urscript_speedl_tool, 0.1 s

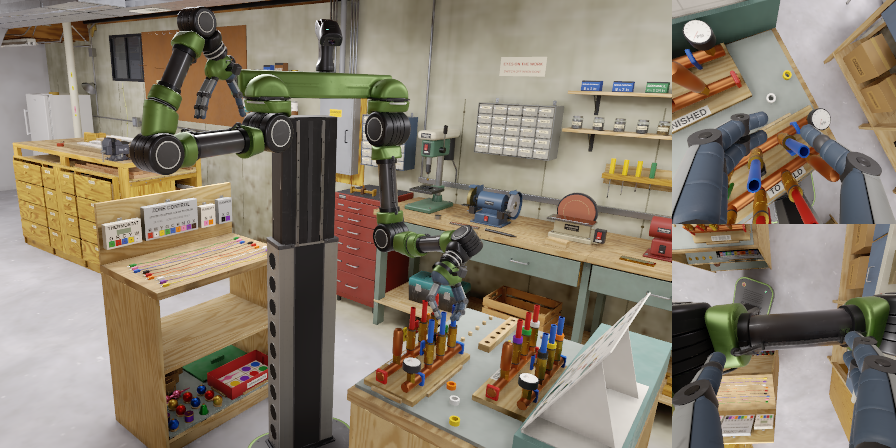R -310 90 1436, 0 100 0, -61 0 -79, 126, tips 0 -75 146, 12 74 147, -12 74 147. L 334 633 1340, -2 87 -50, -95 -18 -27, 35, tips 0 27 145, 12 -26 146, -12 -26 147. Base. Camera 1733, 1 27 96, 100 -3 0

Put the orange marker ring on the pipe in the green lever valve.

speedl(in_tool([0.000, 0.000, 0.000, 0.00, 0.00, 0.00]), a=5) # right
rq_move(0) # right
set_thumb([0.000, 0.000, 0.000]) # right
set_index([0.000, 0.000, 0.000]) # right
set_middle([0.000, 0.000, 0.000]) # right
speedl(in_tool([-0.009, -0.048, 0.167, 0.56, -1.02, -0.64]), a=5) # left
rq_move(183) # left
set_thumb([0.000, 0.000, 0.000]) # left
set_index([0.000, 0.000, 0.000]) # left
set_middle([0.000, 0.000, 0.000]) # left
set_base([0.000, 0.000, 0.00])
